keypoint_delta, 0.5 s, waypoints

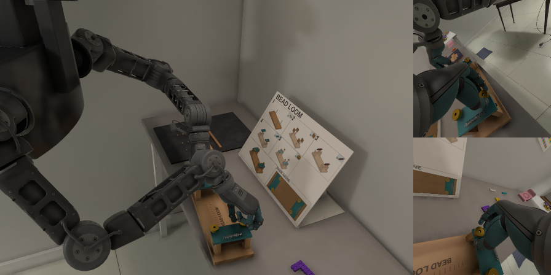R 110 769 704, 1 100 1, 92 0 -39, 38, tips 15 20 124, 23 74 126, 6 73 125, -10 40 66. L -27 771 875, -1 100 1, -15 -1 99, 18, tips 15 -29 124, 25 -60 126, 6 -63 125, -10 -43 56. Base. Camera 866, 0 56 83, 100 0 0

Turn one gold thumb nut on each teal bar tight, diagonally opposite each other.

R500500500496500502504500498t500500500i501501501m500500500r500500499 L500500500497499518503500483t500508500i500486499m500492500r500502506
